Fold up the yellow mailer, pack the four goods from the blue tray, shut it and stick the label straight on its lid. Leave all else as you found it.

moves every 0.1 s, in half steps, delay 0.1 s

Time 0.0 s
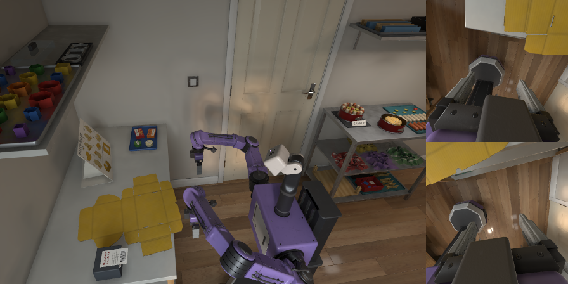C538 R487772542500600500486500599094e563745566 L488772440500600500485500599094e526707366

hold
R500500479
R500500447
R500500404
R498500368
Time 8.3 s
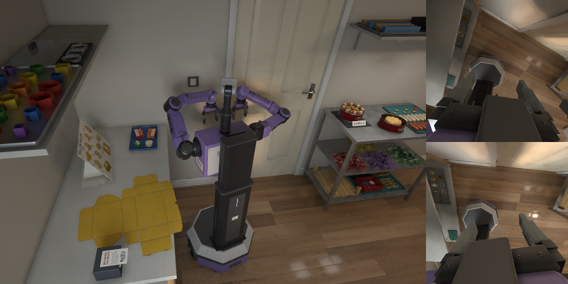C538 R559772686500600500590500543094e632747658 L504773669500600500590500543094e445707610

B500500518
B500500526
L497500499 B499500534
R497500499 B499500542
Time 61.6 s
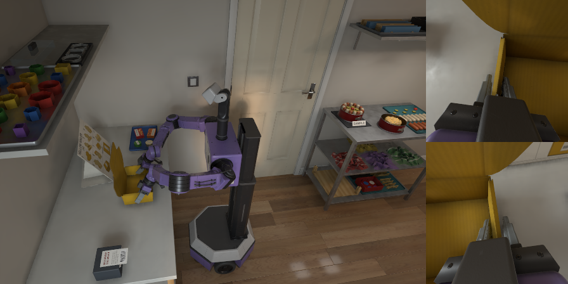C538 R388806569441581507479477595027e439760647 L401806507448580470481523595025e469720462

R494522515504502500506 L501520490
R494526515 L500524488498498496500
R494530515504502498519 L501528490498498496520
R495532512499502498500 L501530493504498498500
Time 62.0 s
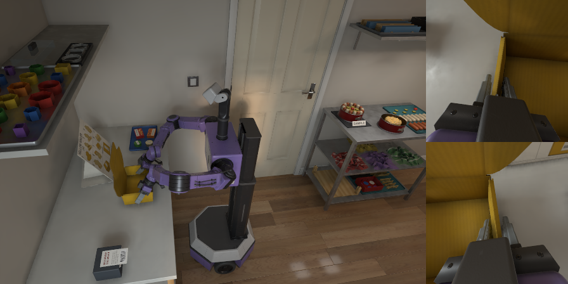C538 R388806569441581506479478595026e440761647 L401807507449580470480523595040e469720463

R495534507495502498513 L498530496507500501503
R493534504490500499500 L497530499511502503500
R493534504 L496530497
L495530496505502504500
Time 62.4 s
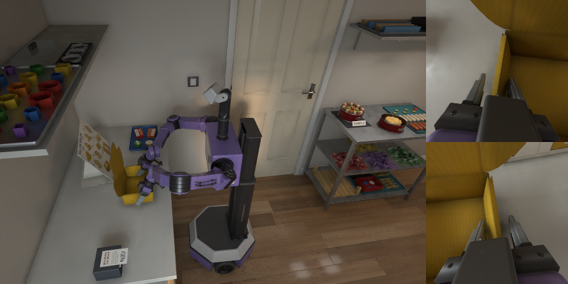C538 R389808569444582505480481596050e440762647 L401808507450582473480519596050e469721462

hold
hold
R489530506497498506500
hold
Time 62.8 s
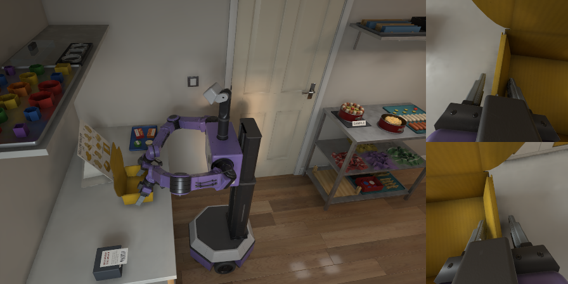C538 R389808569445583504480482596050e440762647 L402808507451583475480517596050e469721461

hold
R489528506498498505478 L494524494499502507478
R488522502496498505500 L492518493502500508500
R484514500491498505471 L489512488504500507484
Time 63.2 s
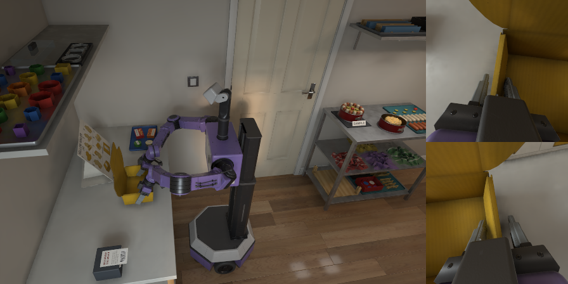C538 R389808568445584503479483596039e440762648 L401808508450583476481516597031e469722461

R482506505495500507500 L488502486499498507500
R482496508502500508500 L490494485494500506500
R483492511510500510500 L490488482486502503500e501492502
R487490514516498509500 L496488484482502501500
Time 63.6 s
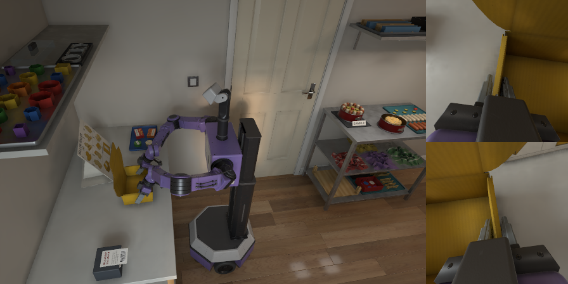C538 R388807568445583501480485597022e440762648 L401807507450583476479515597022e471721460

R493490516518498508500e497498490 L500488484479502500500
R494492517516500507500e497498490 L501494486482500501500
R494500517513502507500 L501502486
R493506516509502504500 L501508486
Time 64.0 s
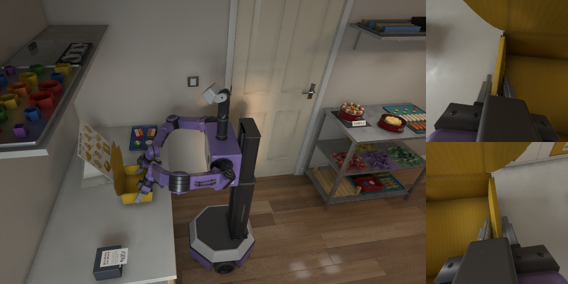C538 R387806568442581506479478595025e439761646 L400806506449581470481523595025e469720462

R493512516508502502509 L501512486495498498509
R493516516 L501516486
R494520515505502502500 L502520487
R494526515 L500524488
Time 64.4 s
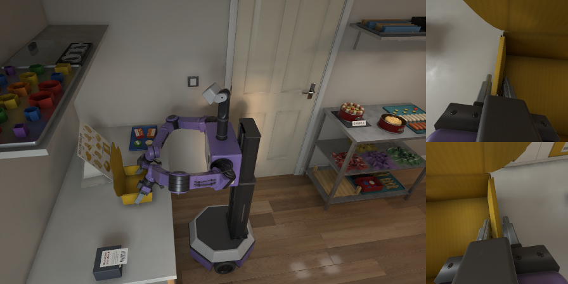C538 R387807568441581508479476595027e439761646 L400807506449581470480523595025e469720462

R494528515503502501500 L500526488496498500500
R494532515 L501530490
R493534513503500501500 L501532490497500499500
R493534513 L500532488
